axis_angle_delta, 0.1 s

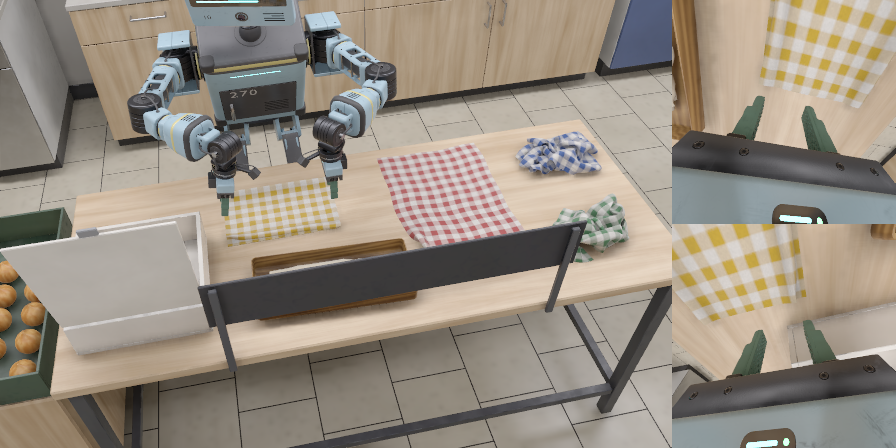R 618 -160 125, 1 -16 -99, 100 -1 1, 50. L 617 159 125, 0 0 -100, -100 1 0, 50. Base. Camera 1988 -58 1386, -69 11 -71, 19 98 -3

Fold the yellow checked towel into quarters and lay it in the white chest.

right position: -0.1 0.1 0.0; rotation: 0.24 -0.03 -0.97 2.1
left position: 0.0 -0.1 -0.1; rotation: 0.00 0.00 -1.00 2.0
base: 0.0 0.0 0.0
